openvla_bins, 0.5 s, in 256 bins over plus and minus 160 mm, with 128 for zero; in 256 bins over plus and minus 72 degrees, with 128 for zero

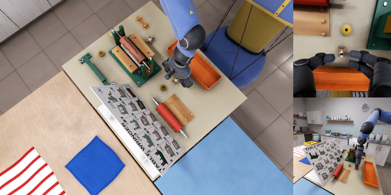R 145 -98 1113, 3 25 97, -64 -74 21, 36, tips 0 -30 159, 15 28 160, -15 28 161. Base. Camera 1107, -3 -25 -97

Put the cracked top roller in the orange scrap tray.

128 128 127 128 128 128 68 128 126 131 128 131 132 128 131 131 128 128 128
